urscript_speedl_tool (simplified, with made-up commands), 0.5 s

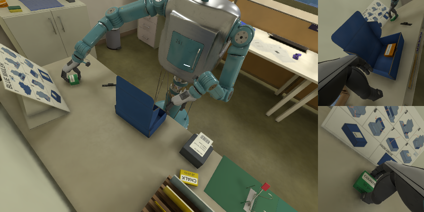R -461 712 743, 0 100 0, -89 0 -46, 46, tips 15 17 124, 21 78 125, 4 79 125. L 171 586 463, 0 100 0, 94 0 34, 60, tips 15 -9 125, 21 -84 126, 4 -84 125. Base. Camera 728, 11 77 63, 99 -15 0

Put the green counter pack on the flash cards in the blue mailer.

right: speedl(in_tool([-0.001, 0.000, -0.116, 0.00, 0.00, 0.00]), a=5)
right: rq_move(170)
right: set_thumb([0.000, 0.000, 0.000])
right: set_index([0.000, 0.000, 0.000])
right: set_middle([0.000, 0.000, 0.000])
left: speedl(in_tool([0.000, 0.000, 0.000, 0.00, 0.00, 0.00]), a=5)
left: rq_move(95)
left: set_thumb([0.000, 0.000, 0.000])
left: set_index([0.000, 0.000, 0.000])
left: set_middle([0.000, 0.000, 0.000])
set_base([0.000, 0.000, 0.000])
